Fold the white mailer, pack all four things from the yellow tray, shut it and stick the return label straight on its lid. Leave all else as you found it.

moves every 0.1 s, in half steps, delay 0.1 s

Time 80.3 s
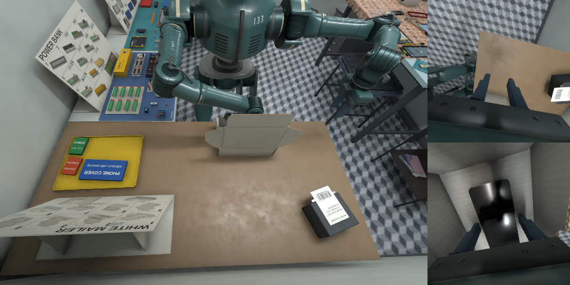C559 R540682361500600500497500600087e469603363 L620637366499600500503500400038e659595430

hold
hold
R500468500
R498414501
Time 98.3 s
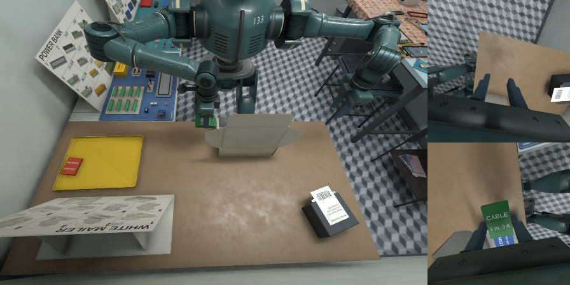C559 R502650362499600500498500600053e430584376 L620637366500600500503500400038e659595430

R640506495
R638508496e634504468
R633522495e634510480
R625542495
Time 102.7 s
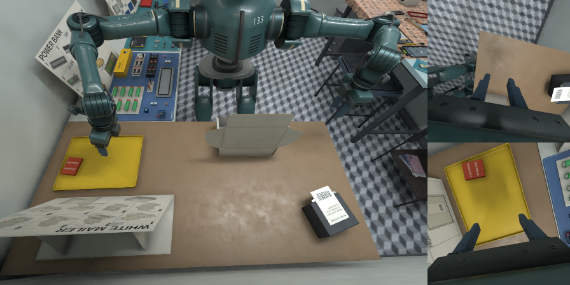C559 R407655336471596502505499600084e400592406 L620637366499600500503500400038e659595430

R366516456498502517500e519500464
R381536460498502515500e524510458
R411568470499502513500
R443572482
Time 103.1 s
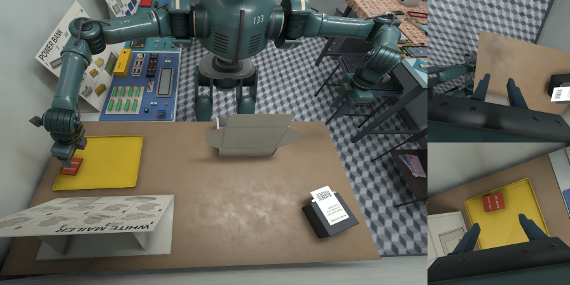C559 R379659327461592503507500600084e404594399 L620637366500600500503500400038e659594430

R475538492
hold
R500500500499500502500
hold
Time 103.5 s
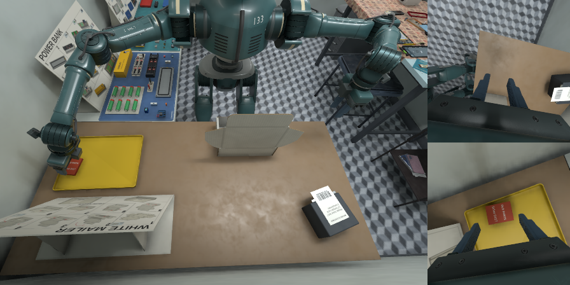C559 R372668325459591503508500600084e407598394 L620637366499600500503500400038e659594430

hold
hold
R490530503500502500500
R480556503500504500500
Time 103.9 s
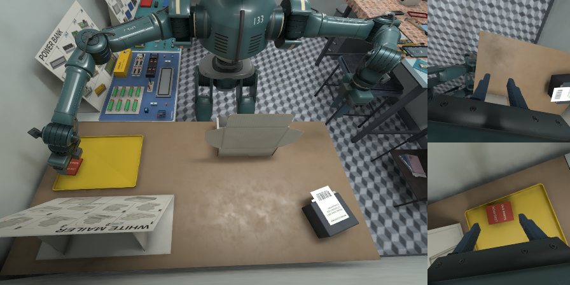C559 R372669325458591503508500600084e407598394 L620637366499600500503500400038e659595430

R478556504
R484540502
R488526503
R492518500
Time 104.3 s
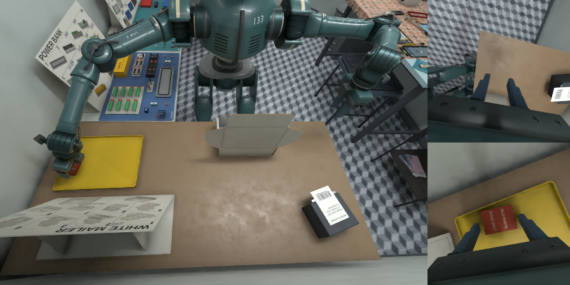C559 R368679325458591504510500600084e410604391 L620637366499600500503500400038e659594430

R496510499
hold
hold
R500500500500500500495
hold
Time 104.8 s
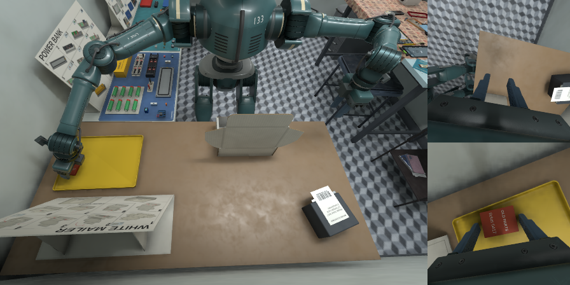C559 R367681325458591504510500600084e410606391 L620637366499600500503500400038e659594430

R500500500502500499495
hold
R500502500500500500495
hold
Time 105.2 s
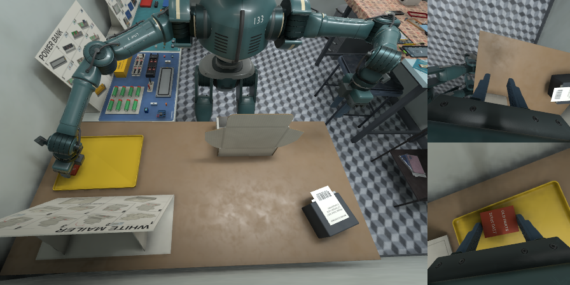C559 R367681325458591504510500600075e410606390 L620637366499600500503500400038e659595430

R500502500500500500495
hold
R500502500500500500495
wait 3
R506446500
R516394500
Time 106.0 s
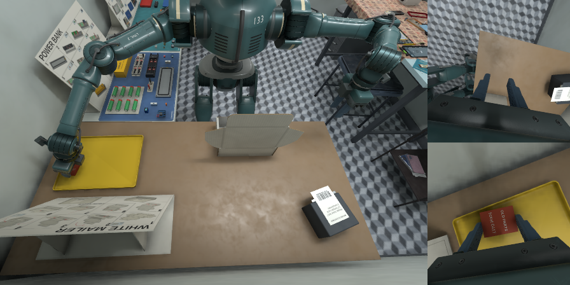C559 R367681325458591504510500600070e410606390 L620637366499600500503500400038e659595430

R541378507
R569400518
R595436528500498500500
R614468537500496500500
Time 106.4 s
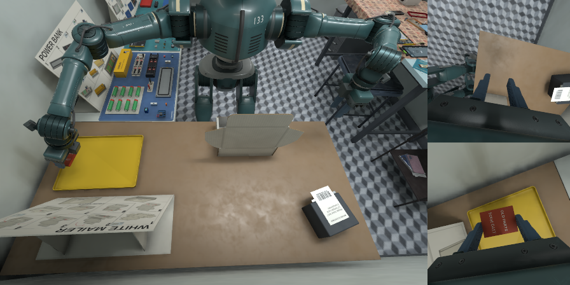C559 R376659327458591503509500600070e404595398 L620637366499600500503500400038e659595430

R623486541502496499500e488486524
R627492540502496499500e496486509
R627496540e503488497
R626498543502496499500
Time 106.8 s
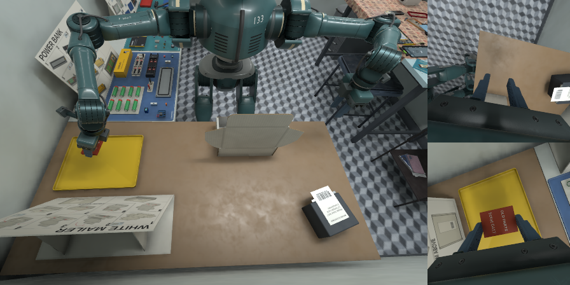C559 R401654335458591502506501600070e401591404 L620637366500600500503500400038e659594430

R627496542502496499500
R627496542501496498500
R629496542499496498500
R627496542e540484448
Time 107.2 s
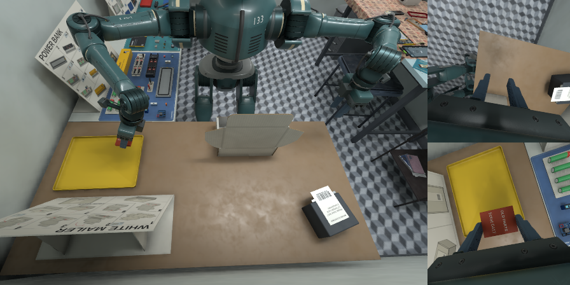C559 R428653344458591501503500600070e404590400 L620637366500600500503500400038e659595430

R627496542502496499500e552480438
R627496540502496499500e561484434
R627498542502496499500e570488431
R629496540500496500500e583490430
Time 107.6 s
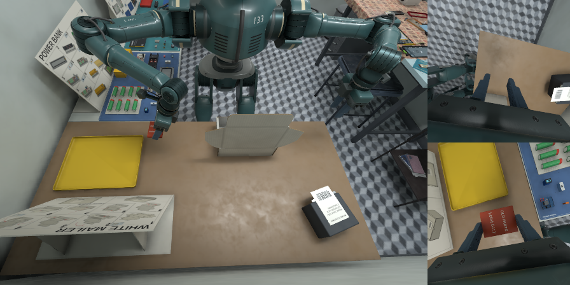C559 R455652353457590499500501600070e414586388 L620637366500600500503500400038e659594430

R630498535499496498500e596490433
R630500529
R632502520501498498500
R631504510e629482455
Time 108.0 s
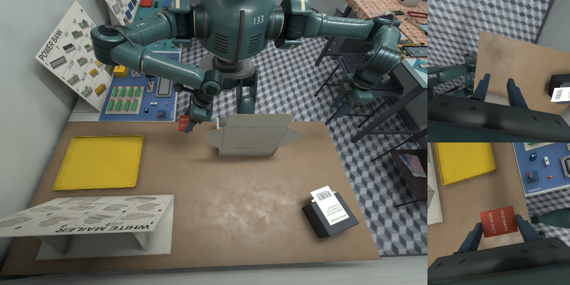C559 R483651361458591498497501600070e435584373 L620637366500600500503500400038e659595430

R633506501e636480467
R631510495e631502477
R629526494e626526484
R614546492
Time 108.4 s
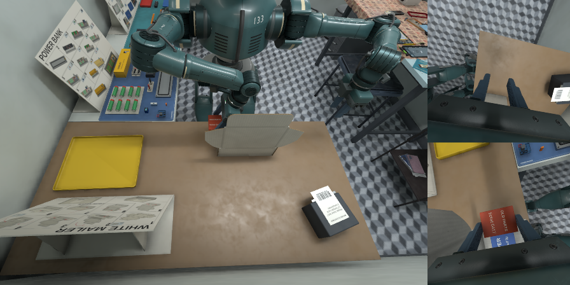C559 R512653362458591499497500600070e463583365 L620637366500600500503500400038e659594430

R575582494
R536606494
R511586495
R501548498
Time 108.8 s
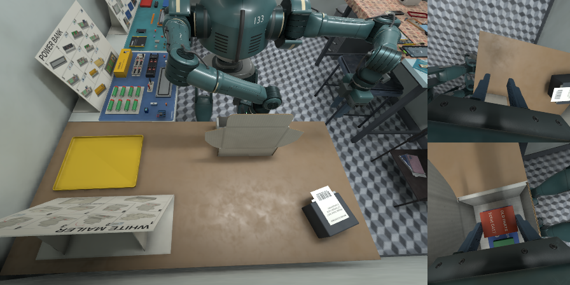C559 R529668360458591499497500600070e481594364 L620637366500600500503500400038e659594430

R500524500
R498514501
R500508500
hold
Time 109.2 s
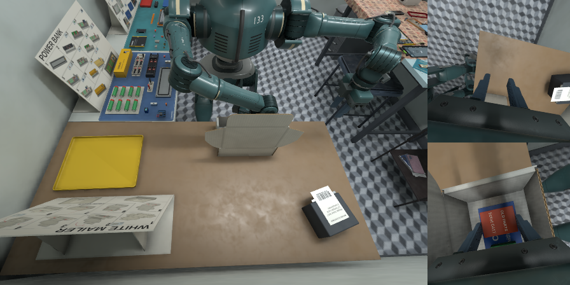C559 R529676360458591499497500600070e483598364 L620637366500600500503500400038e659594430

R500500500
hold
R499500498500500500514
R500500500500500500511
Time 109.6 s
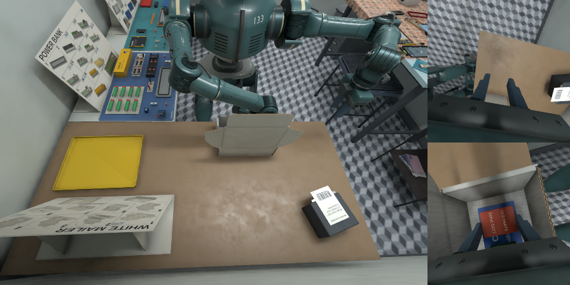C559 R529676360458591499497500600070e483598364 L620637366499600500503500400038e659594430

hold
hold
R500492500
R500456500
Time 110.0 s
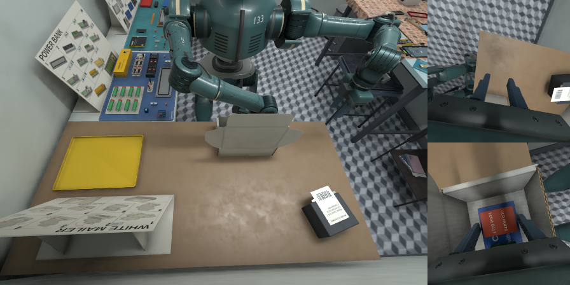C559 R529676360458591499497500600081e483598364 L620637366499600500503500400038e659594430

R498418501
R490402501499500496500
R478404502500500492500
R457416501502500483500
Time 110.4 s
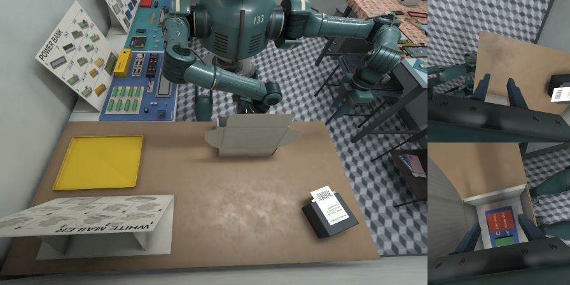C559 R528659360461592498496501600081e479590364 L620637366499600500503500400038e659594430

R440430502503500472500
R428438501503500466500
R424446502503500466500
R424448502503502466500
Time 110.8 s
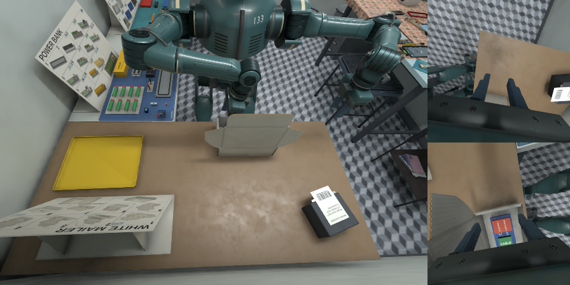C559 R514643361481598499496500600081e455581367 L620637366499600500503500400038e659594430

R430450502501502466500
R457468501501500479500
R485490500
hold
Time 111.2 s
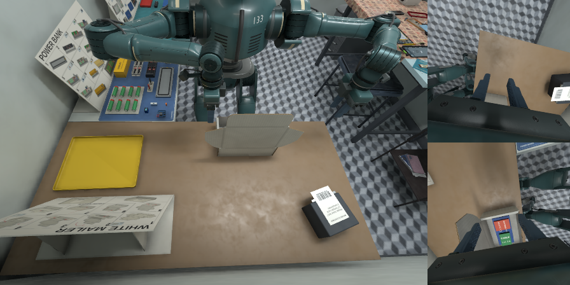C559 R502635361501600499496501600081e429582377 L620637366500600500503500400038e659594430

hold
R498500501 B499501500
B491504500
B477509500
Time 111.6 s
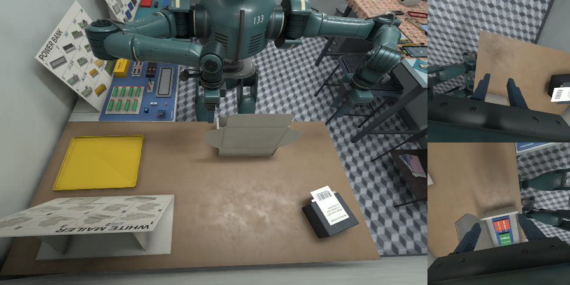C559 R502635361500600500496500600081e429582377 L620637367500600500503500400038e660594430

B463515500
B455518500
B453519500
B459517501
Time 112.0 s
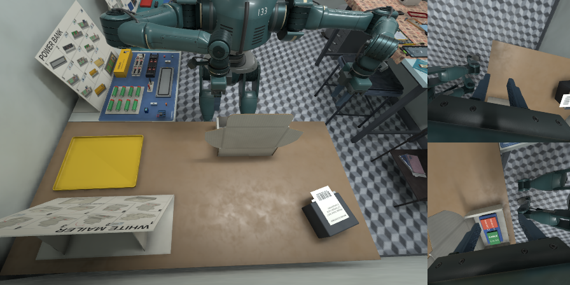C559 R508635378500600500496500600081e434582391 L626637383499600500503500400038e665594444

B470512501
B486506500
hold
hold
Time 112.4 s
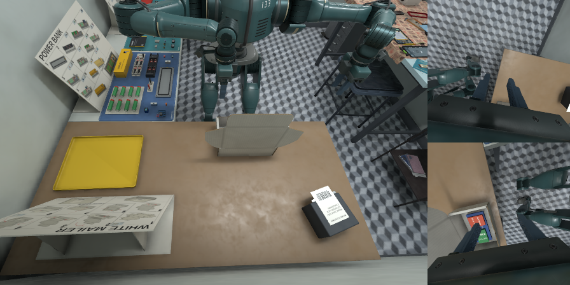C559 R513635390500600499496501600081e439582405 L631637395499600500503500400038e670594458

hold
hold
hold
hold
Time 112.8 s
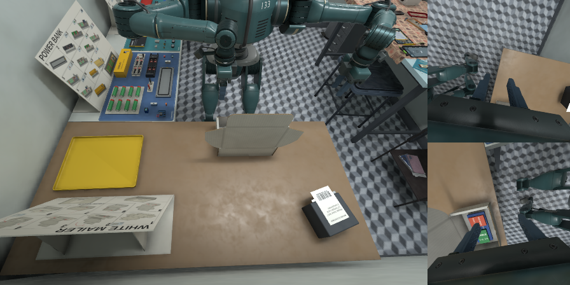C559 R512635388500600500496500600081e439582404 L630637394499600500503500400038e669594457

R489486453500500500460 L465492470
R476472405500500500460 L427482439
R470468384502500499460 L411478425
R471468386500500500466 L412478427
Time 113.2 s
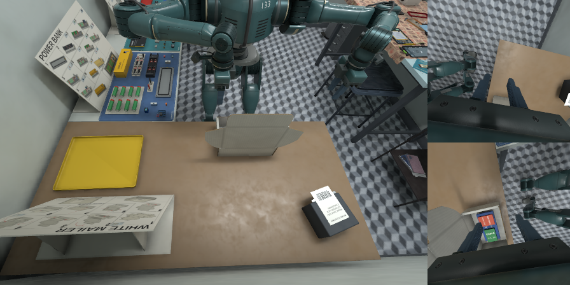C559 R509631375500600500496500600067e440582404 L620634385500600500503500400038e667592448

R476470388500500500500 L415478430
R477476384501500498500 L414478428e437470413
R483496382503500495500 L414480426
R491514391504500493500 L414480428500500500500
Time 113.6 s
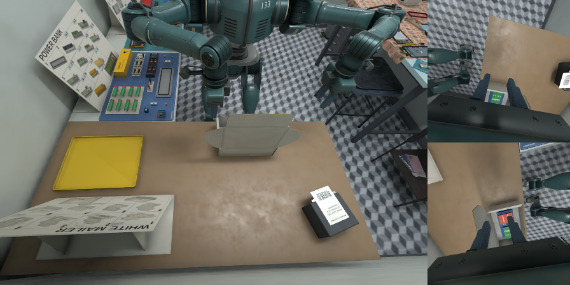C559 R504625351502600502496498600037e447582400 L602629369500600500503500400038e655586427

R499516434 L417484425501500502500
R499506475499500498500 L422490418501500504500
L435506412502500506500
R500500500 L449518412503500510500
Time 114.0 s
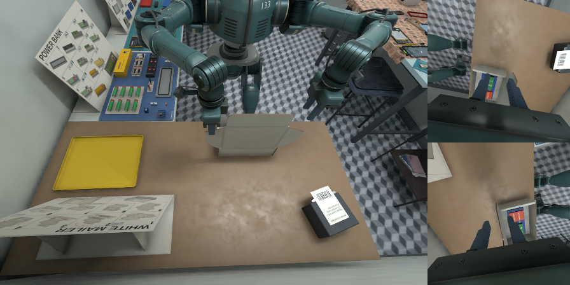C559 R503627339505600504496496600037e456584396 L584627353498600502503502400038e636582410

L474516441
L492506477501500502500
hold
hold
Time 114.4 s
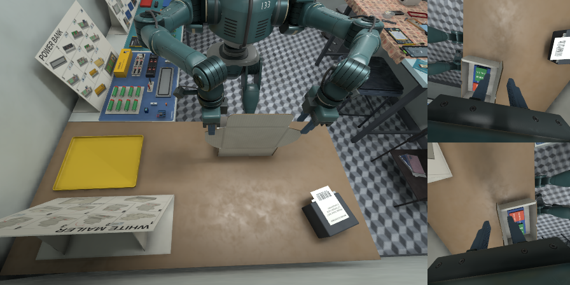C559 R503627339505600504496496600037e456584396 L579629343495600504503504400038e623584403

hold
hold
R499500498 L502500499
R501500498
R501500498 L501500498
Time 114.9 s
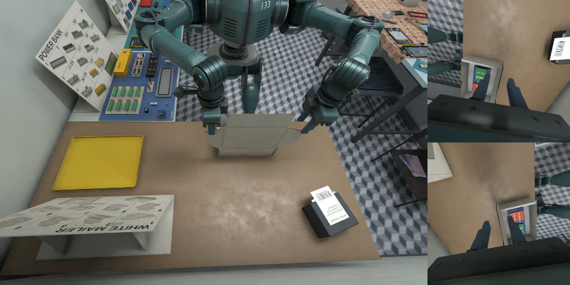C559 R503627339505600504496496600037e456584396 L579629343495600503503504400038e624584403

hold
hold
hold
R501508502 L500506500
R501516502502500499500 L500516500
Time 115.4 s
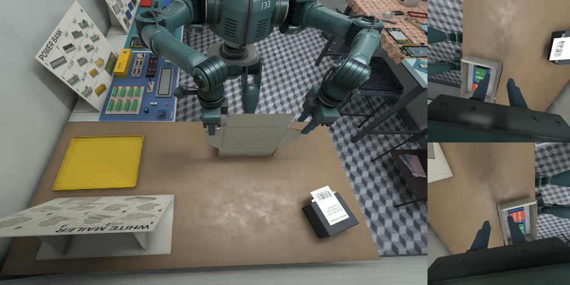C559 R503627338505600504496496600037e456584396 L579629342495600503503504400038e623584403

R501526502 L498528501502500501500
R501534502 L498534501
R501536502 L498534501
R501530502 L498530501
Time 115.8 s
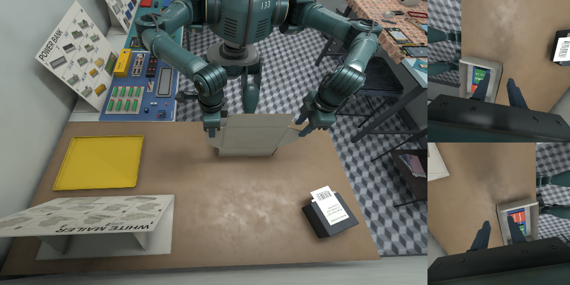C559 R504633339505600505496495600037e455587395 L579634342494600504503505400038e624587402

R501518502 L498518501
hold
L502500499
hold
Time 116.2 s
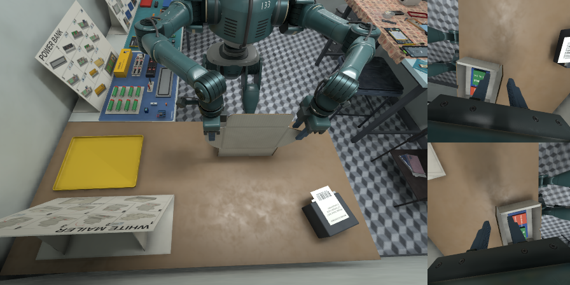C559 R504637339505600505496495600037e455589395 L579638342494600504503505400038e624589402

R501498498500500500462 L500500500500500500462
hold
R500500500
hold
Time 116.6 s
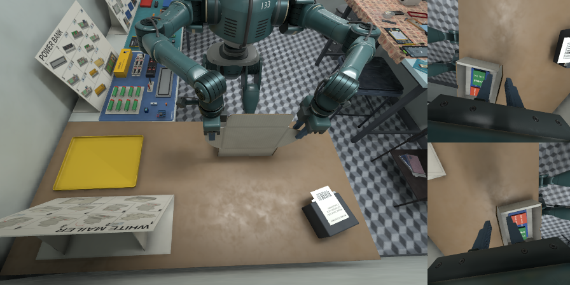C559 R504637339505600505496495600029e455589395 L579638342494600504503505400023e624589402

hold
hold
hold
hold
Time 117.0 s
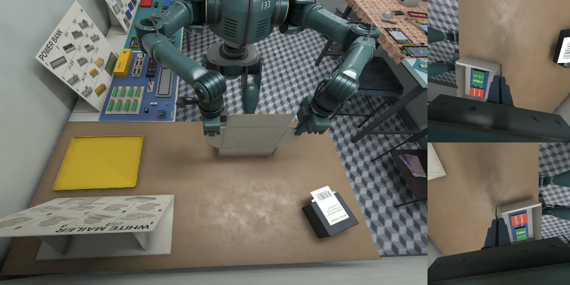C559 R504637339505600505496496600002e455589395 L579638342494600504503504400002e624589402

R501500502500504500500e497494503 L501500502500496500500
R501500510500524500500e489490505 L499500511499476498500
R501500518499546502500 L497498519499454498500
R505500526499560502500 L494498524499438496500
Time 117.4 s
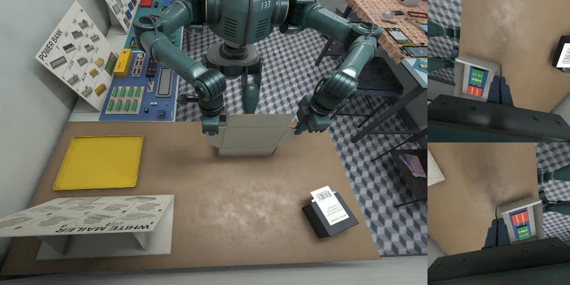C559 R504637340505600503509496600002e454588396 L579638344494600503515504401002e625589403

R507500527499570502500 L490498525499430498500e518482512
R512500528499576502500 L486500526501424498500e513484511
R516500527499580502500 L482500526501420498500
R521500523497580503500 L479500522501420498500
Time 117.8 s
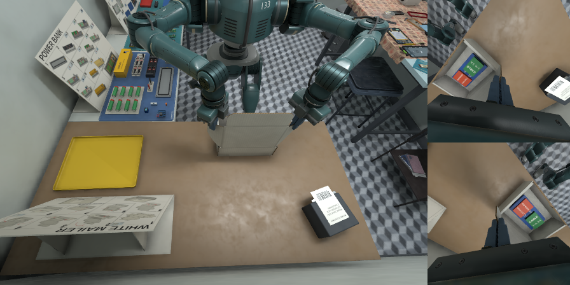C559 R505637346504600499557498582002e449586398 L576638349496600498563501422002e630586406

R522500521497580503500 L477500521501420498500
R526500518498578501500 L476500517502420499500
R526502514496578501500 L473500514500420500500
R525502510496574501500 L474502509500426500500
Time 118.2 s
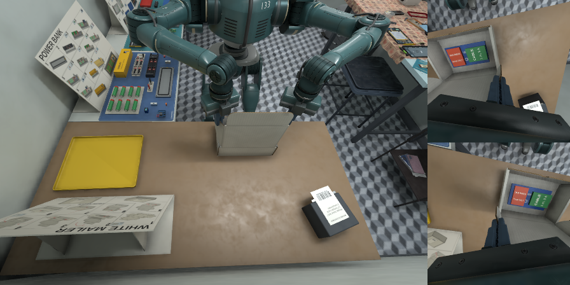C559 R510637350502600496594500535002e450584398 L571638353499600494596499472002e629584406

R522502506494564500500e514484498 L477502506499436502500
R514508515483542498500 L486508516486456504500
R505514526468520498500 L493514527474480503500
R501520533462508498500 L497518534467492501500
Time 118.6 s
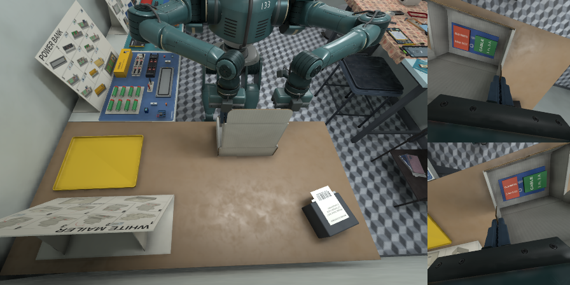C559 R514638353500599486600499497002e451581398 L567639356502599484599500510002e628582406

R498522532463504500500 L499520534467496501500
R498524530463500500500 L500524531467498501500e528496517
R497526528463500500500 L502526531467500501500e520498513
R497528526463502500500 L502528529469500500500
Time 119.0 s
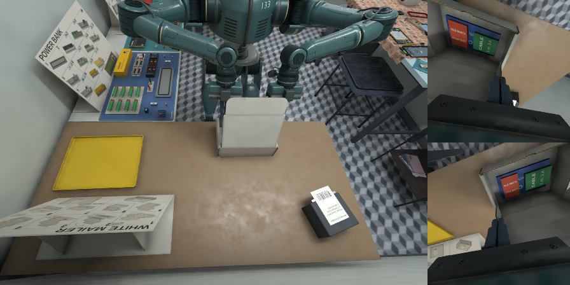C559 R514642360501591459600497496002e443580402 L567644362503590457599502511002e635581410

R496530524463502500500 L501530527469498500500
R498532521462502498500 L501532525467498501500
R497532519464502497500 L502532522469498500500
R496534518463502500500 L501534520467498501500
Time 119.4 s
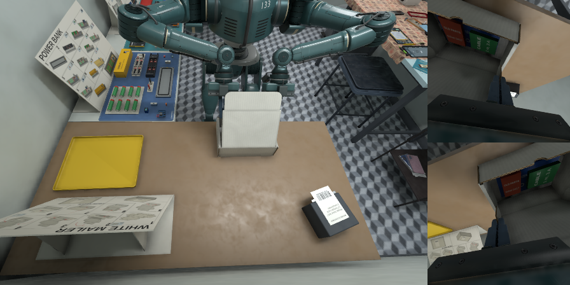C559 R514649366502576435600495497002e442583402 L567650368503575434599505510002e636584410

R496536516463502500500 L502536516466498499500
R497536511464502497500 L502536514469500500500
R498534509466502499500e542528478 L499536513471500500500e453512471
R497524505477502498500e544502480 L500526508482498501500e441476475
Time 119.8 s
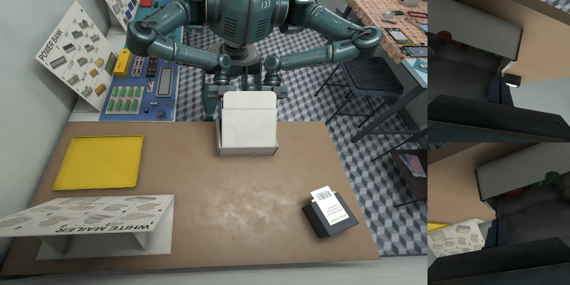C559 R514656369503557418600493499002e445593399 L566657371503555417599507508002e632594406

L503512503494500502500e466472489
R496492495509502502500 L503494497513500501500e508470508
R497478490523502502500 L502480493527500501500
R496470486532502502500 L501472489536500503500
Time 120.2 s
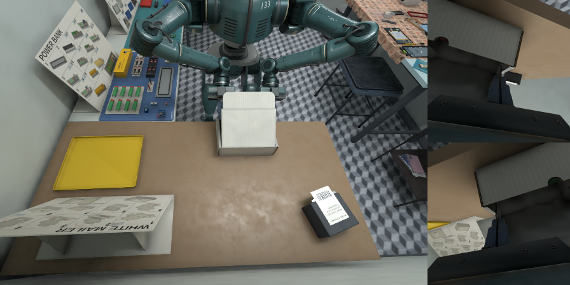C559 R514656369503555417600493499002e450591397 L566658371504554416599506509002e625588403

R498470484534502501500 L503470487536500503500
R499478488523502500500 L502478491526500503500
L501492496
R497498497500502500500
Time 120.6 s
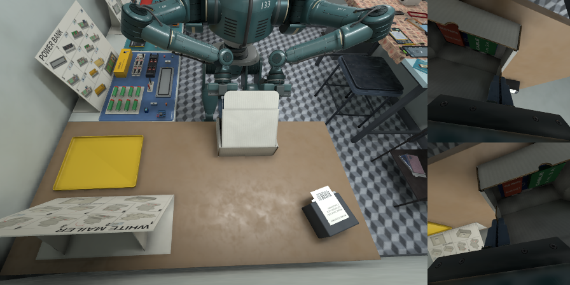C559 R514651367503571430600494498002e444582401 L567652369503570429599505510002e631579408

R497500497
R497500497500502500520 L500500500502500501520
hold
hold
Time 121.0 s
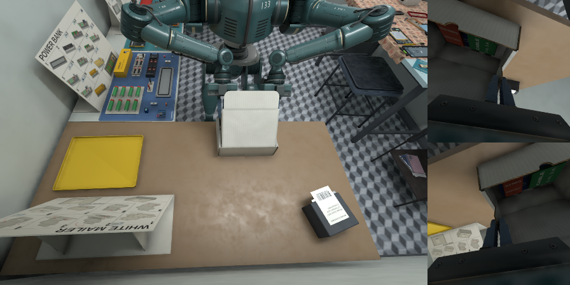C559 R514651367502571430600494498011e444582401 L567652369503571429599505510011e631579408

hold
hold
R501498502 L500498500e496492501
R501494504 L501494504
